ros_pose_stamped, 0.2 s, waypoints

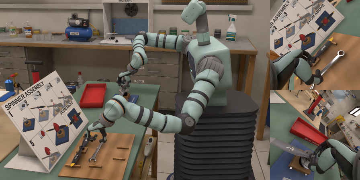R 495 -67 86, 0 0 -100, 90 -43 0, 4, tips 15 27 90, 15 50 92, 5 36 62. L 588 466 47, 1 0 -100, -98 19 -1, 14, tips 14 -20 91, 14 -58 91, 5 -37 62. Base. Camera 416 1499 683, 1 -93 -36, -100 0 -1
right_pose: {position: {x: 0.4955, y: -0.0670, z: 0.0864}, orientation: {x: 0.845, y: 0.534, z: 0.001, w: 0.001}}
right_gripper: {position: 0.0040}
right_thumb: {thumb_x: 0.0147, thumb_y: 0.0268, thumb_z: 0.0903}
right_index: {index_x: 0.0153, index_y: 0.0503, index_z: 0.0917}
right_middle: {middle_x: 0.0051, middle_y: 0.0365, middle_z: 0.0621}
left_pose: {position: {x: 0.5878, y: 0.4658, z: 0.0473}, orientation: {x: -0.638, y: 0.770, z: -0.003, w: 0.002}}
left_gripper: {position: 0.0143}
left_thumb: {thumb_x: 0.0140, thumb_y: -0.0204, thumb_z: 0.0908}
left_index: {index_x: 0.0144, index_y: -0.0578, index_z: 0.0915}
left_middle: {middle_x: 0.0053, middle_y: -0.0367, middle_z: 0.0623}
base: {forward: 0.0000, left: 0.0000, turn_left: 0.000}

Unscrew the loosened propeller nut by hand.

right_pose: {position: {x: 0.4963, y: -0.0670, z: 0.0856}, orientation: {x: 0.774, y: 0.633, z: 0.001, w: 0.000}}
right_gripper: {position: 0.0059}
right_thumb: {thumb_x: 0.0147, thumb_y: 0.0248, thumb_z: 0.0903}
right_index: {index_x: 0.0153, index_y: 0.0493, index_z: 0.0917}
right_middle: {middle_x: 0.0048, middle_y: 0.0367, middle_z: 0.0621}
left_pose: {position: {x: 0.5879, y: 0.4656, z: 0.0473}, orientation: {x: -0.638, y: 0.770, z: -0.003, w: 0.002}}
left_gripper: {position: 0.0149}
left_thumb: {thumb_x: 0.0139, thumb_y: -0.0203, thumb_z: 0.0908}
left_index: {index_x: 0.0148, index_y: -0.0583, index_z: 0.0919}
left_middle: {middle_x: 0.0054, middle_y: -0.0368, middle_z: 0.0624}
base: {forward: 0.0001, left: 0.0000, turn_left: 0.000}
